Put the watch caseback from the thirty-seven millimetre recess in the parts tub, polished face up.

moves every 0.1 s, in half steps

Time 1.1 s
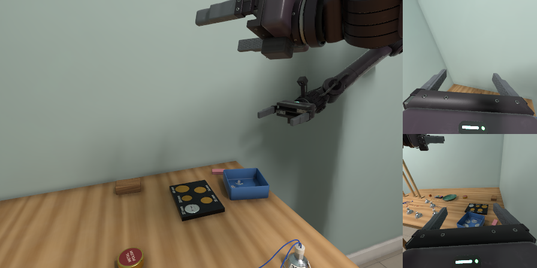C519 R554549431421510440440502580110e670492483 L508492364424507565564532570110e555430274

R502498500 L504498499500500500460
L500514502497498496460
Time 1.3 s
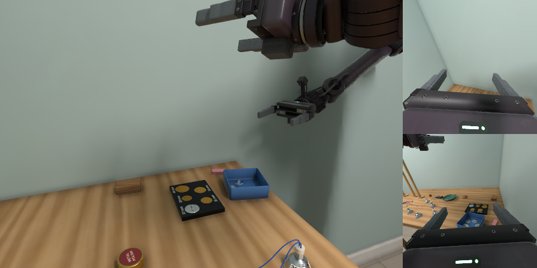C519 R554549431421510440440502580110e670492483 L508493364424508565564532570110e555430274

L495538507496494488460
L491564511493490481500
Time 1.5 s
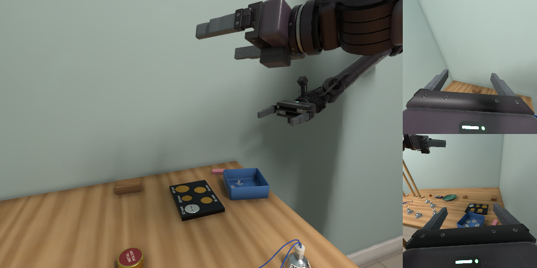C519 R554549431421510440440502580110e670492483 L507498365423513563563530572094e555432274

L488584514490488473460
L486594514488486469460
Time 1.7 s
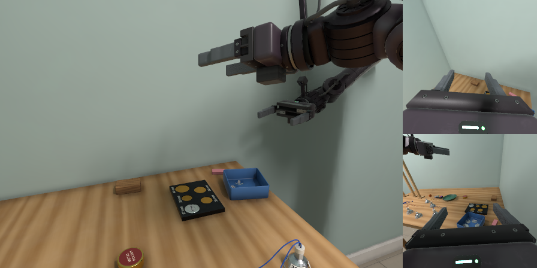C519 R554549431421510440440502580110e670492483 L505508366422524558563526574065e555438273

L488596514488486469471
L490596515490486469500
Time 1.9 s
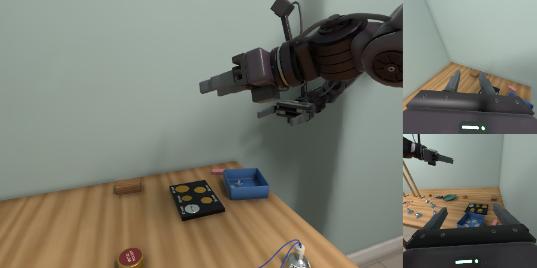C519 R554549431421510440440502580110e670492483 L503519368423535553561522576044e554445273

L488596516490486469500
L488596514488486469500
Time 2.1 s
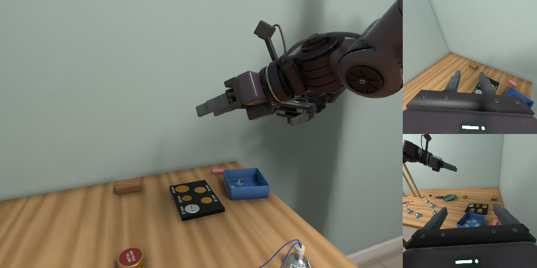C519 R554549431421510440440502580110e670492483 L501530370424546547559518579044e554452274

L488594514488486469500
L490592515488486469500
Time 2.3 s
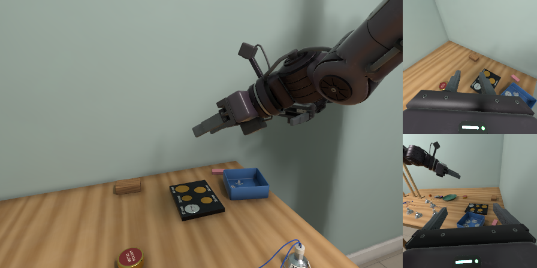C519 R554549431421510440440502580110e670492483 L500541372428556540557515581044e554459276

L490594515488486469500
L490592515490486469500
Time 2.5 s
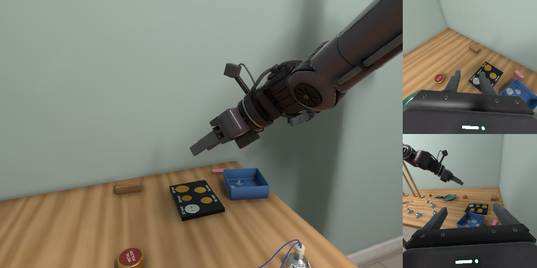C519 R554549431421510440440502580110e670492483 L498552373433566534554512584044e553466279

L490592515490488469500
L490594515488488469500
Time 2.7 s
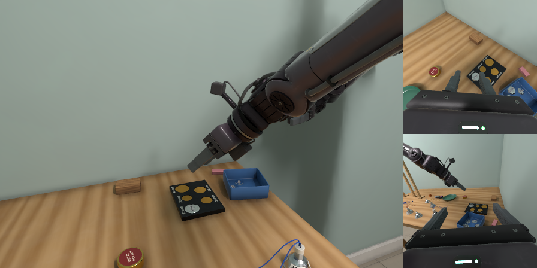C519 R554549431421510440440502580110e670492483 L497562375439574528551509586044e553473283

L492594515488486467500
L494586515490488471500
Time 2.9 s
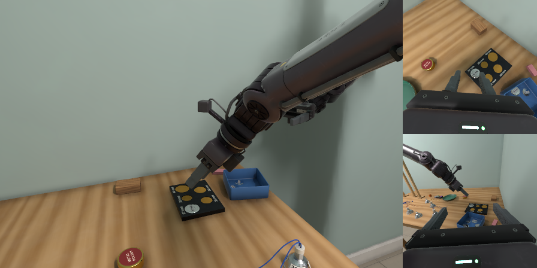C519 R554549431421510440440502580110e670492483 L495572377447582522547507588044e552481290

L497576510493490477500
L501560506494494485500
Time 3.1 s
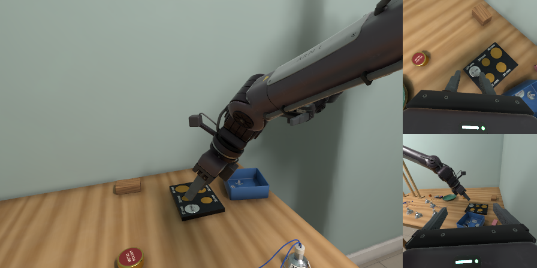C519 R554549431421510440440502580110e670492483 L495581378453586518544505590044e552487296

L503544504
L502526500
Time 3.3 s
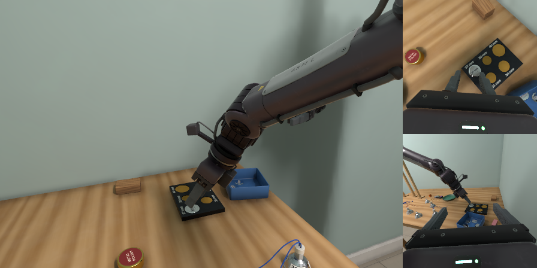C519 R554549431421510440440502580110e670492483 L495585378454587517544506589044e552490299

L502510498
hold
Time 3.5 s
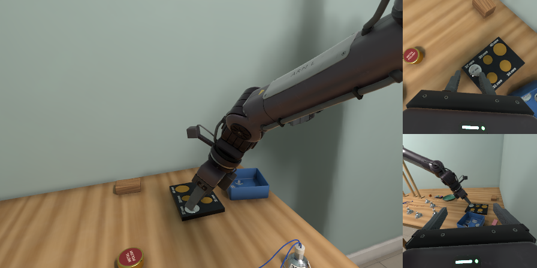C519 R554549431421510440440502580110e670492483 L495586378454587517544506589044e552490299

hold
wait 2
L502496500
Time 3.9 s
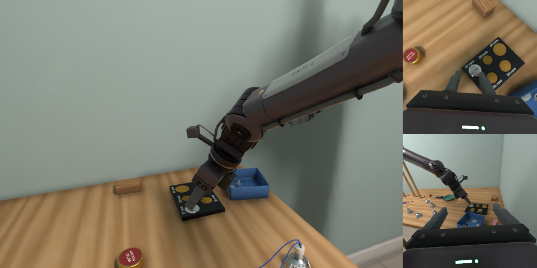C519 R554549431421510440440502580110e670492483 L495586378454587517544506589044e552490300

L504496499
hold
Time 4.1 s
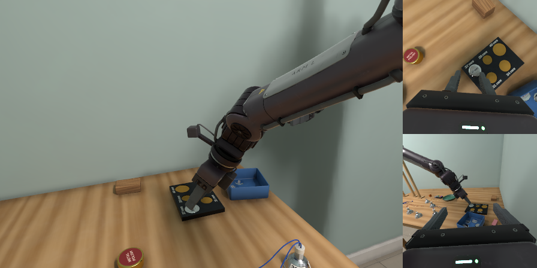C519 R554549431421510440440502580110e670492483 L495585378454587517544506589044e552490299

hold
L500500498
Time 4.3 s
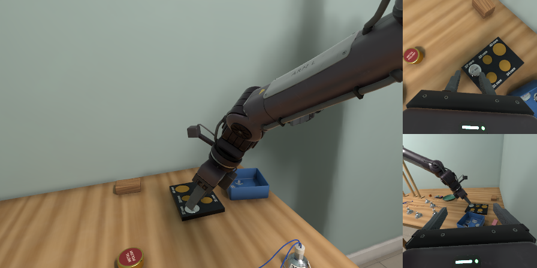C519 R554549431421510440440502580110e670492483 L495585378454587517544506589044e552490299

L495514495
L491526491500498500500
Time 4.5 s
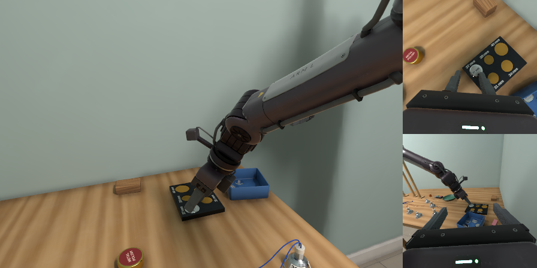C519 R554549431421510440440502580110e670492483 L494588378454587517544506590044e552491300

L491524491
L493516493
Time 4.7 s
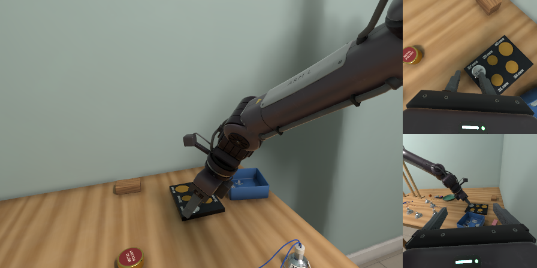C519 R554549431421510440440502580110e670492483 L493590377454587517544506590044e552492301

L497508496
hold
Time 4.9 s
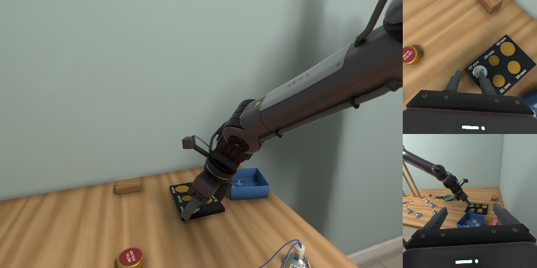C519 R554549431421510440440502580110e670492483 L492591376454587517544506590044e552492302

hold
L504504499
L504512499
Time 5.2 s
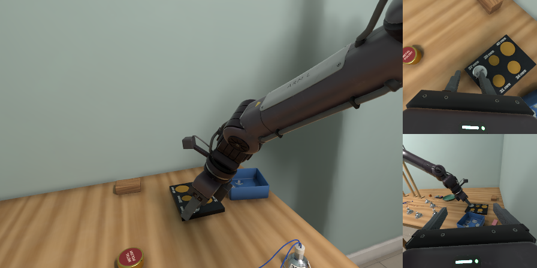C519 R554549431421510440440502580110e670492483 L492592376454587517543506590044e553492302

L504514499
L504516499
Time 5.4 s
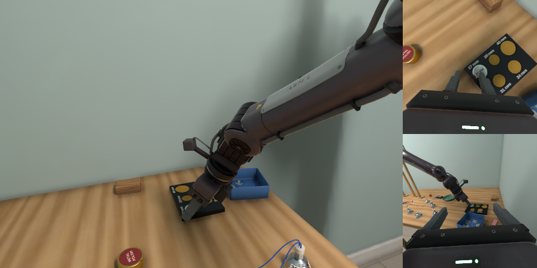C519 R554549431421510440440502580110e670492483 L492592376454587517543505590043e553493302

L506516497
L508516497
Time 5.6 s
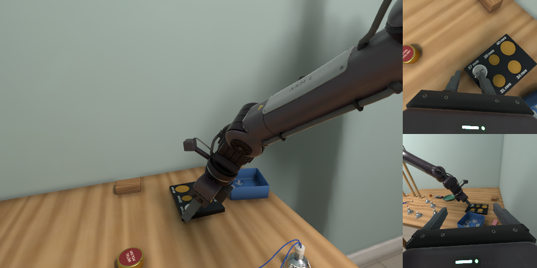C519 R555549431421510440440502580110e670492483 L492592376453587518543505590043e553493302

R498500500 L510516497
L511516494
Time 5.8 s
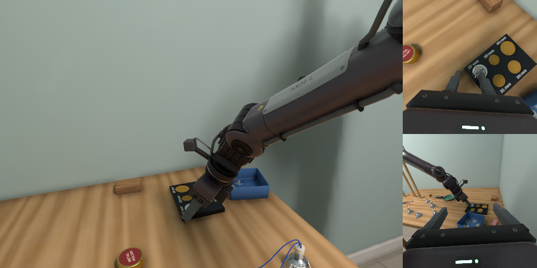C519 R554549431421510440440502580110e670492483 L492592376453587518543505590043e553493302

hold
L513516494
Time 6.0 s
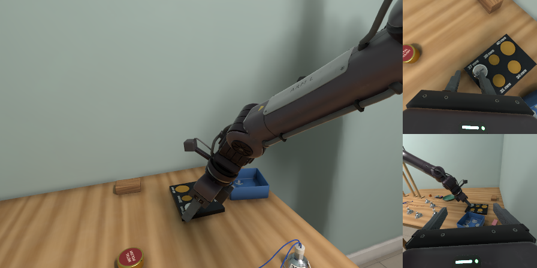C519 R554549431421510440440502580110e670492483 L493592376453587518543505590043e553493302

hold
hold
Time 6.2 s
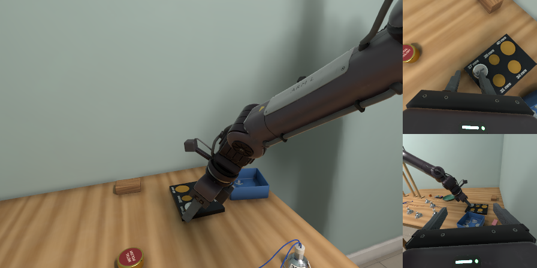C519 R554549431421510440440502580110e670492483 L493592376453586518543505590043e553493302

hold
hold
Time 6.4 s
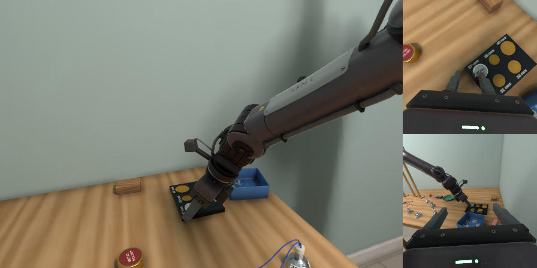C519 R554549431421510440440502580110e670492483 L493592376453586518543505590043e553493302

L508512497
L504510499
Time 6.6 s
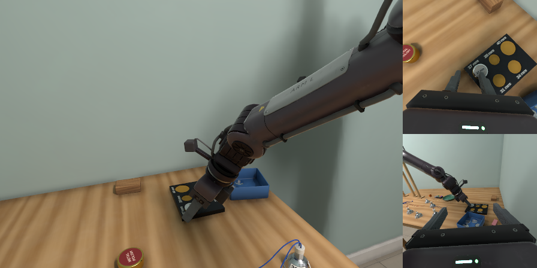C519 R554549431421510440440502580110e670492483 L493592376453587518543505590043e553493302

L500506502
L494502503
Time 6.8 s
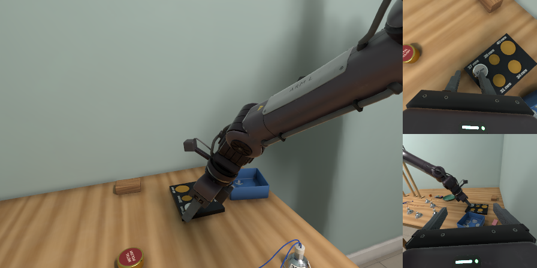C519 R555549431421510440440502580110e670492483 L493592376454587517543505590043e553493302

L491500505
L489498508
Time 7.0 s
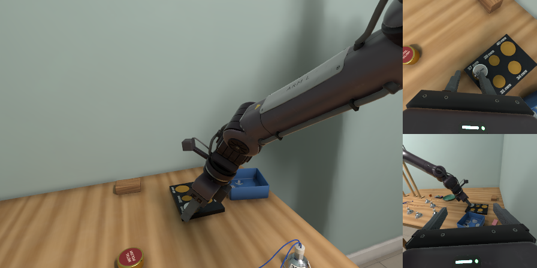C519 R554549431421510440440502580110e670492483 L492592377454587517544505590044e552493303

L489498506
L491496505
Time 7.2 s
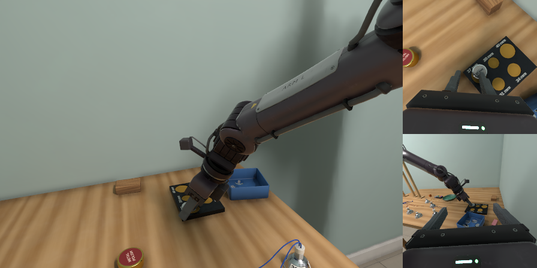C519 R554549431421510440440502580110e670492483 L490592378454587517544505590044e552493304

L494490503
L496484503500500502503
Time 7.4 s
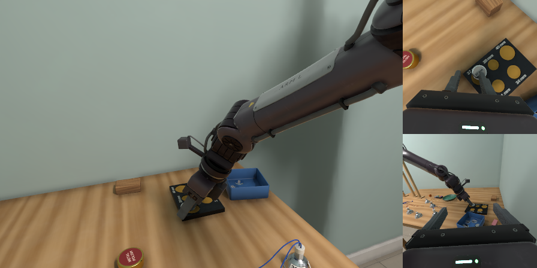C519 R554549431421510440440502580110e670492483 L489592378454587517544506590044e552493304

L500484514507502507500
L501492526514502514500
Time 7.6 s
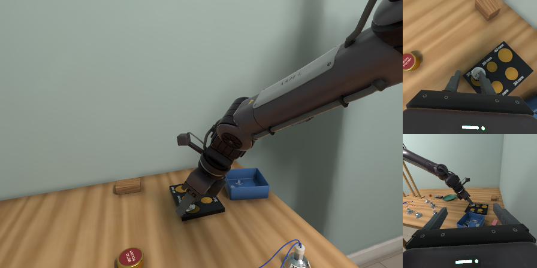C519 R554549431421510440440502580110e670492483 L489590380452586519544505590044e552492304

L502498532514502516500
L502502528512502515500
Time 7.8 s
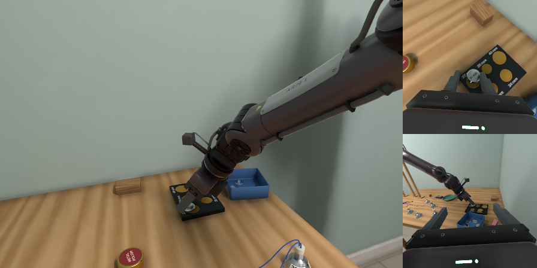C519 R554549431421510440440502580110e670492483 L489590383448582524544502590047e552493304

L500500516507502509500
hold
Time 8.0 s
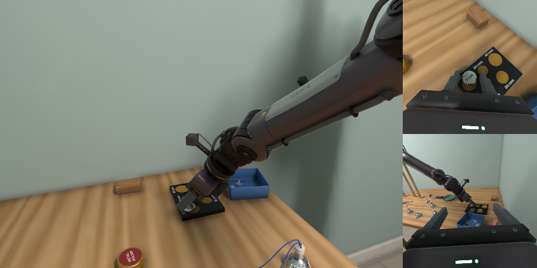C519 R554549431421510440440502580110e670492483 L489590385445579527545501589047e553494304

hold
hold
hold
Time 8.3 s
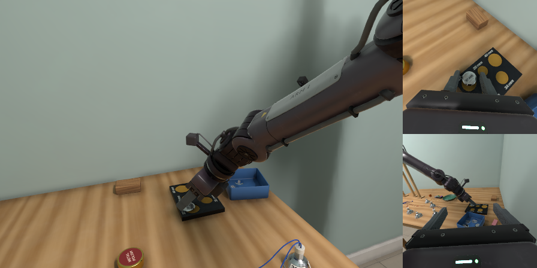C519 R554549431421510440440502580110e670492483 L489590385445579527545501589047e553494304

hold
hold
L502506500502498502500
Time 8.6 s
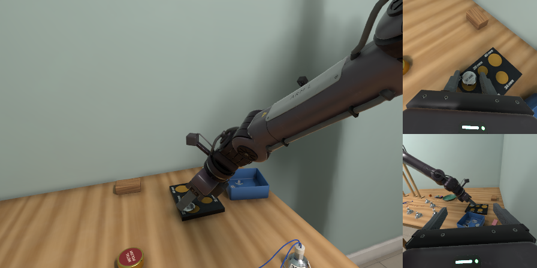C519 R554549431421510440440502580110e670492483 L489590385444579527545501589047e553494304

L500510500
L502510500502498502500
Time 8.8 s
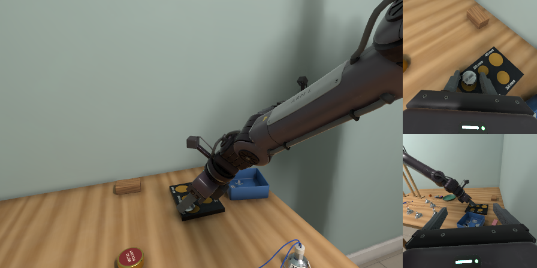C519 R554549431421510440440502580110e670492483 L488592385444578527544501590047e553495305

L500506500
hold
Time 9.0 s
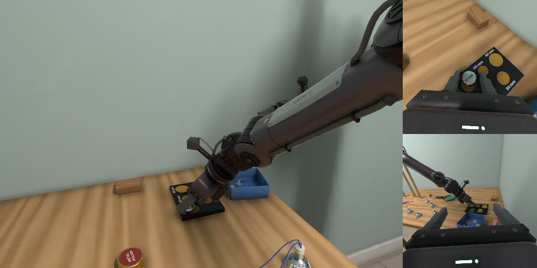C519 R554549431421510440440502580110e670492483 L489592385443578527544500590047e554495306

hold
L502502498500500500500
L502502498500500500497
hold
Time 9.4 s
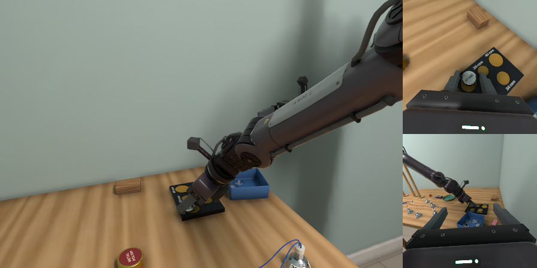C519 R554549431421510440440502580110e670492483 L489592385443577528544500590047e554495306

hold
hold
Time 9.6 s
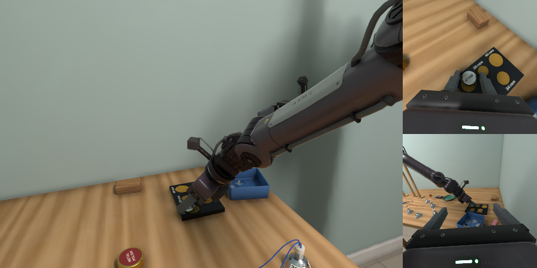C519 R554549431421510440440502580110e670492483 L489592385443578528544500590044e554495306

hold
L502502500500500500497
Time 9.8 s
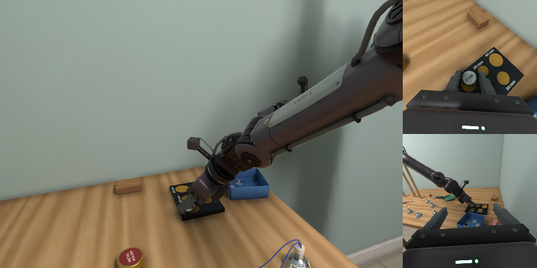C519 R554549431421510440440502580110e670492483 L489592385443577528544500590041e554495306

hold
L502502500500500500497
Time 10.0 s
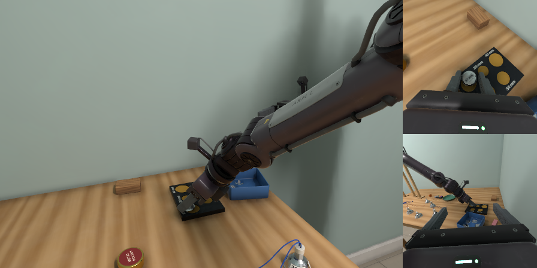C519 R554549431421510440440502580110e670492483 L489592385443577528544500590038e554495306

hold
L502502498500500500497
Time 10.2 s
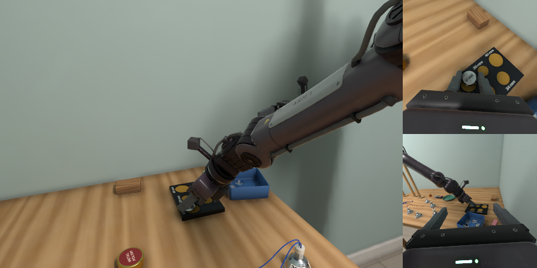C519 R554549431421510440440502580110e670492483 L489592385443577528544500590036e554496306

hold
hold
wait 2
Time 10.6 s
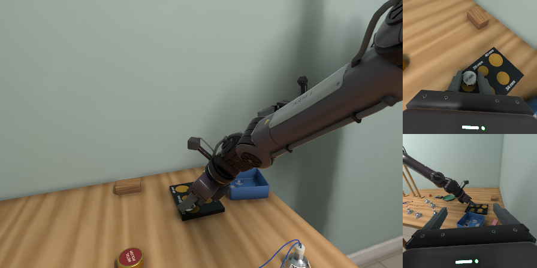C519 R554549431421510440440502580110e670492483 L489592385443577528544500590036e554496306

L504488499500506498500
L506472503500514498500
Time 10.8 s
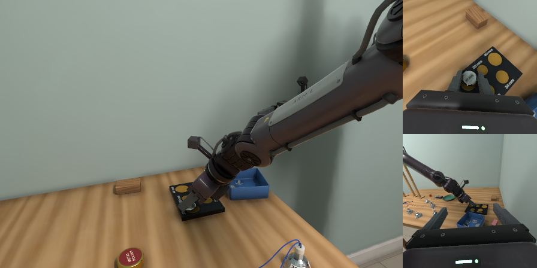C519 R554549431421510440440502580110e670492483 L489591385444578529546500589036e553495305

L516454512500520500497
L533446522500526500500
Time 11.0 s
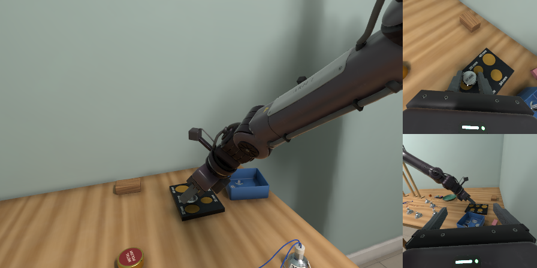C519 R554549431421510440440502580110e670492483 L491585387447578534554500584036e552492302

L555450535500532500500
L571460545500536500500
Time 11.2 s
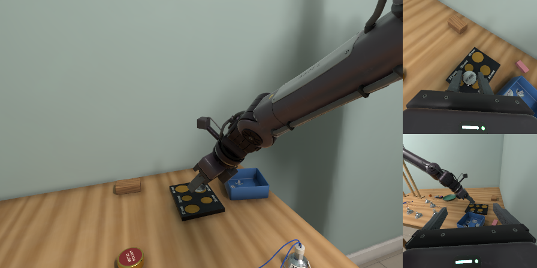C519 R554549431421510440440502580110e670492483 L498580392452578540564500577036e551489299

L579474550500538500500
L584486553500538500500
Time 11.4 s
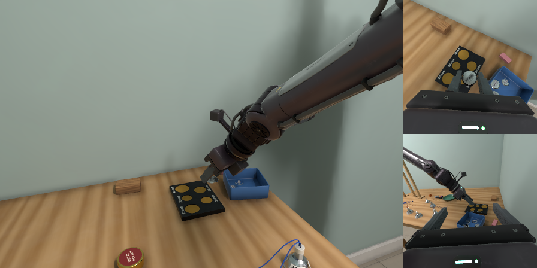C519 R554549431421510440440502580110e670492483 L507578397458578547575500566036e551487297

L584496553502538500500
L584504551502538500500
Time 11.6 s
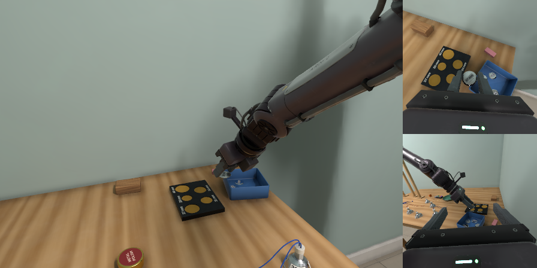C519 R554549431421510440440502580110e670492483 L516578403465578553584500555036e551488298

L577508544500534500500
L568510539500530500500
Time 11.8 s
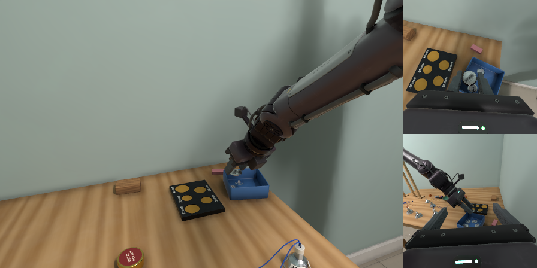C519 R554549431421510440440502580110e670492483 L524579408472578556590500544036e551489300

L552510529500524500500
L537508521500516498500
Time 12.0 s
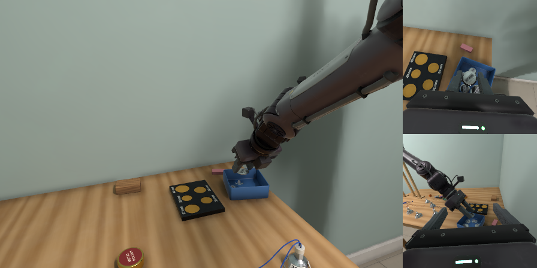C519 R554549431421510440440502580110e670492483 L529580411477578559593500537036e551490302

L519504510500508498500
L506500503
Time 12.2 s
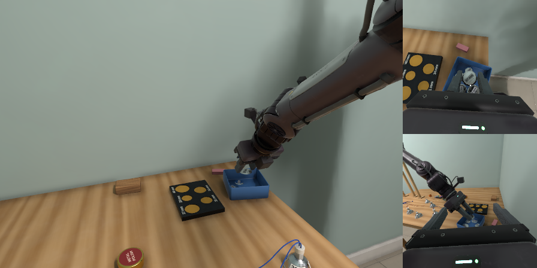C519 R554549431421510440440502580110e670492483 L530581412479578559594499535036e551491303

hold
hold
L502522498
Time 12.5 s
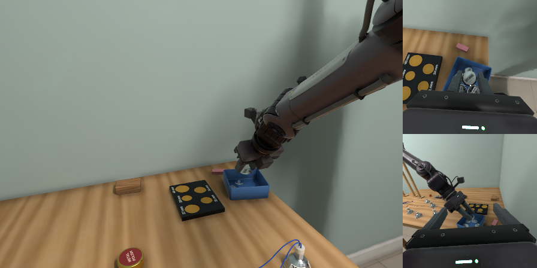C519 R554549431421510440440502580110e670492483 L530581412479578559594499535036e551491303

L502546500500500502500
L504552499
